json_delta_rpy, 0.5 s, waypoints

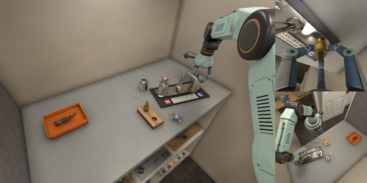R 418 -415 72, 0 0 -100, -9 -100 0, 44, tips 0 -30 147, 26 15 147, -25 15 146. Base. Camera 122 237 490, 60 -48 -64, -59 -80 5

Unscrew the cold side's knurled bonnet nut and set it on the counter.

{"arm": {"position": {"x": 0.0, "y": 0.0, "z": 0.1}, "rotation": {"roll": 0.2, "pitch": -0.4, "yaw": -55.4}, "grip": 0.25, "thumb": {"thumb_x": 0.0, "thumb_y": 5.0, "thumb_z": 0.0}, "index": {"index_x": -5.0, "index_y": -3.0, "index_z": 0.0}, "middle": {"middle_x": 3.0, "middle_y": -2.0, "middle_z": 1.0}}}
